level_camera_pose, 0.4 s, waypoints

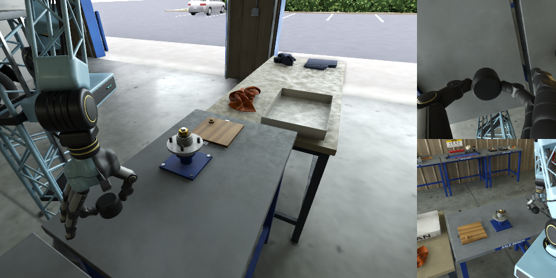R -277 463 390, 1 100 0, -79 1 -62, 52, tips 0 -39 166, 30 100 174, 0 36 168, -30 102 173. Camera 545, -1 55 83, 100 2 0
R431616347501600500421501438052t500500500i500500500m500500500r500500500

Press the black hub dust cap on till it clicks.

R443601366500600500423500436037t500523490i500495502m500465484r500495502
